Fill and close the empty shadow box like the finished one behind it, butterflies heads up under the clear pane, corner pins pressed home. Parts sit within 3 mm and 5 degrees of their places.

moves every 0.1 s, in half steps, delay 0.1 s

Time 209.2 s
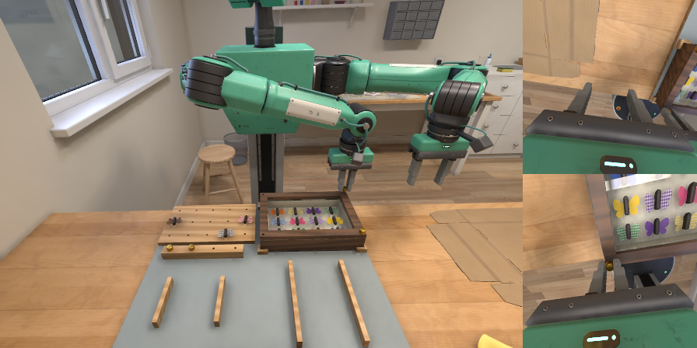C532 R559609401500600500400500500013e470528395 L603593383500600501400500501060e659545456

R499524501
R499526501
R499522501
hold
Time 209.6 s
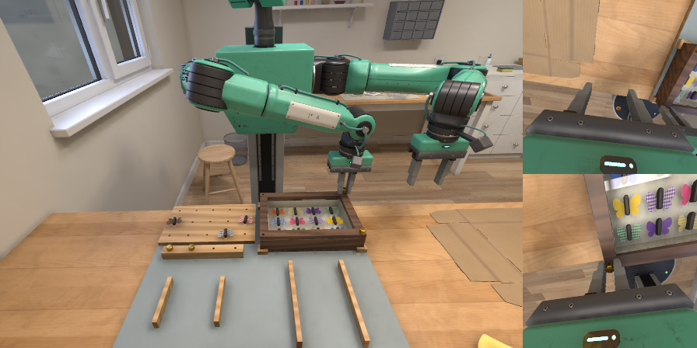C532 R559611401500600500400500501014e470529395 L603593383500600501400500501060e659545456

hold
R499506501
R499500501500500500513
hold
hold
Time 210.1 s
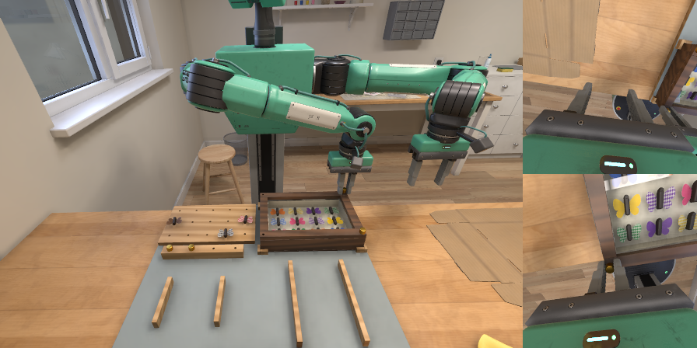C532 R559611401500600500400500501025e470529395 L603593383500600501400500501060e659545456

hold
R497496503
R497476503
R499458501e494474503
R497464500
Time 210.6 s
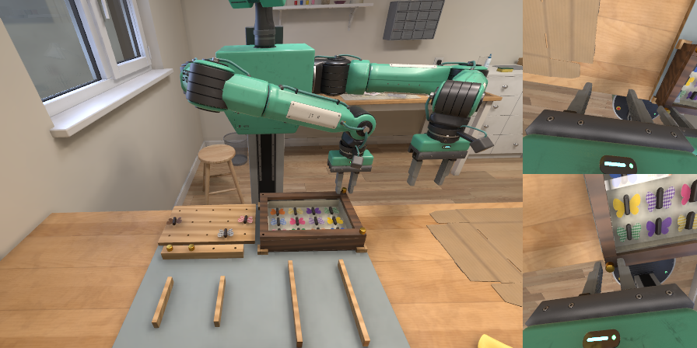C532 R559610401500600500400500501026e470529395 L603593383500600501400500501060e659545456

R497482503
hold
hold
R499498501500500500474
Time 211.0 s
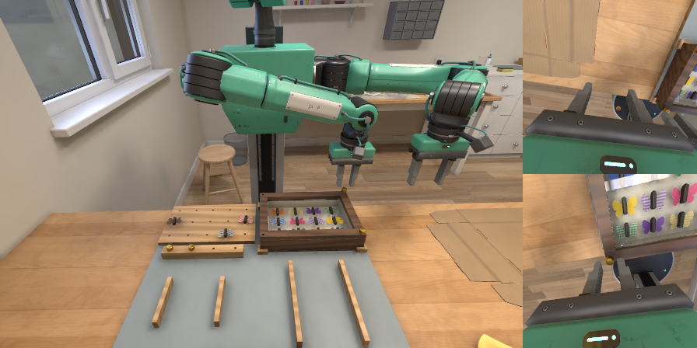C532 R559605401500600500400500501026e469525395 L603593383500600501400500501060e659545456

hold
hold
hold
R499500501
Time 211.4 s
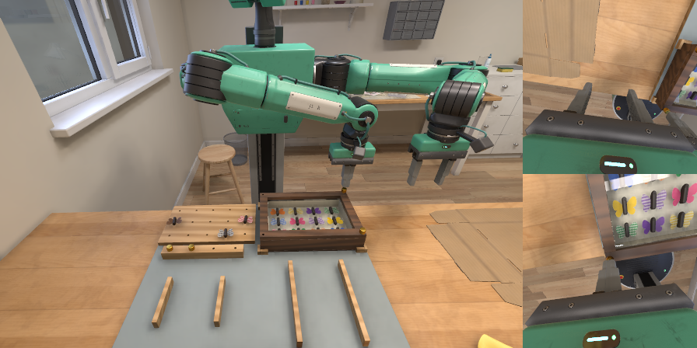C532 R559605401500600500400500501000e469525395 L603593383500600501400500501060e659545456

R499510501
R499518501
R496522502
R496524502
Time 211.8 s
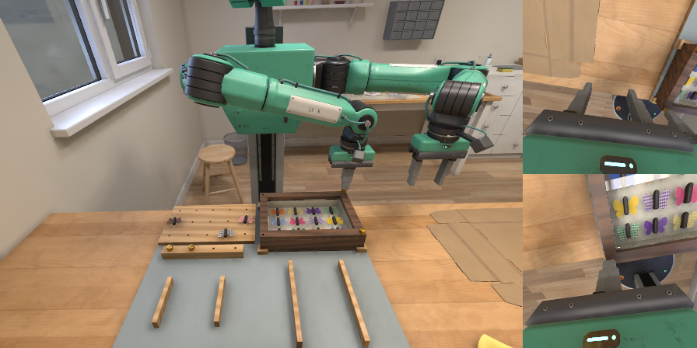C532 R559607401500600500400500501000e470526395 L603593383500600501400500501060e659545456

R497530503
R497536503
R497532503
hold
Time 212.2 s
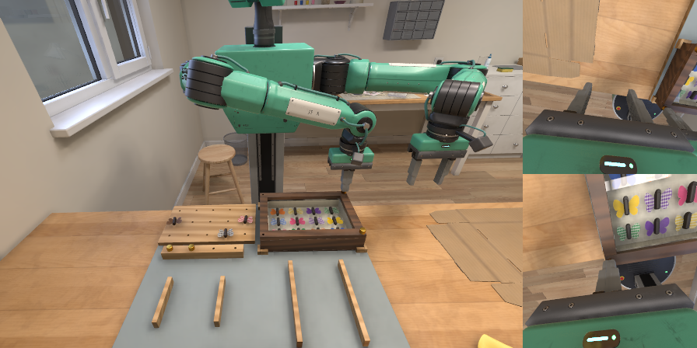C532 R559609401501600499400501501000e470528395 L603593383501600501400501501060e659545456

hold
R497506503
R494482500
R484470496e484478499
